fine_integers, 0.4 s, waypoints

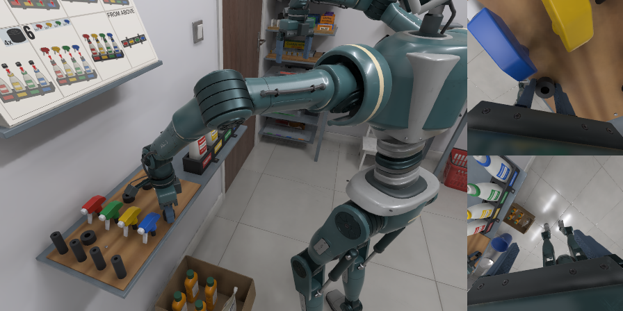R 411 69 355, 0 0 -100, 0 -100 0, 110. L 231 621 15, -2 0 -100, 100 -9 -2, 35. Base. Camera -356 733 611, 72 -40 -56, -48 -87 1
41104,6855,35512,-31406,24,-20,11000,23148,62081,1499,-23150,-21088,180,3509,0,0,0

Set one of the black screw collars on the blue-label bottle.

41102,6856,35512,-31406,23,-21,11000,23380,61653,3048,-23108,-21138,180,2629,-4,-2,0
